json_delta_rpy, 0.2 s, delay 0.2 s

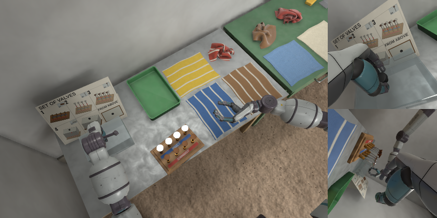R 798 -222 174, 88 47 -1, -47 88 0, 41, tips 21 27 153, 30 88 155, 6 89 154. L 1055 379 165, 0 -1 -100, -100 0 0, 37, tips 21 -29 153, 30 -85 155, 6 -87 154. Base. Camera 526 261 1268, 37 -20 -91, -58 -81 -6

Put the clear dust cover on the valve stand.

{"right": {"grip": 0.35}, "left": {"grip": 0.21, "thumb": {"thumb_x": 0.1, "thumb_y": 0.5, "thumb_z": 0.0}, "index": {"index_x": 0.0, "index_y": 3.3, "index_z": 0.0}, "middle": {"middle_x": 0.0, "middle_y": 2.8, "middle_z": 0.0}}}
